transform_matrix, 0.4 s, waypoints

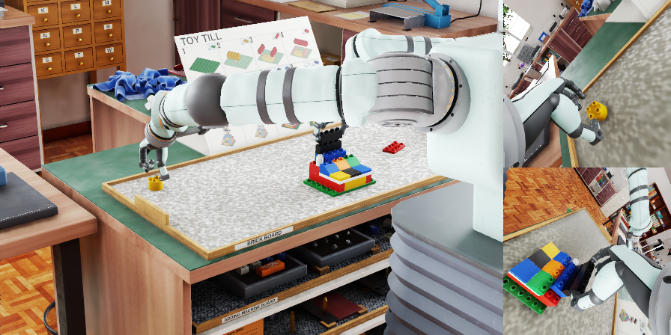R 502 -24 109, 6 0 -100, -3 100 0, 39, tips 13 6 99, 13 77 101, 5 38 53. L 669 323 34, 0 0 -100, -100 -3 0, 29, tips 13 -11 91, 13 -68 91, 6 -36 62. Camera -785 1135 723, 75 -55 -37, -59 -81 1
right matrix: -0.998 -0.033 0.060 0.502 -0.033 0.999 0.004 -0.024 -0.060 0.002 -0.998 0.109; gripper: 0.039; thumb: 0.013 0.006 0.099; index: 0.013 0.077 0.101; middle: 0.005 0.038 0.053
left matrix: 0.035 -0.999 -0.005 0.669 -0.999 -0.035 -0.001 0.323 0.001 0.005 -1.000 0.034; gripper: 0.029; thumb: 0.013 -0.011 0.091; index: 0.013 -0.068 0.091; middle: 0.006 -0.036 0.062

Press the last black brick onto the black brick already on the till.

right matrix: -0.998 -0.033 0.060 0.501 -0.033 0.999 0.003 -0.023 -0.060 0.001 -0.998 0.107; gripper: 0.024; thumb: 0.013 0.011 0.098; index: 0.013 0.067 0.101; middle: 0.005 0.037 0.054
left matrix: 0.035 -0.999 -0.004 0.668 -0.999 -0.035 -0.001 0.324 0.001 0.004 -1.000 0.034; thumb: 0.013 -0.011 0.090; middle: 0.006 -0.036 0.061
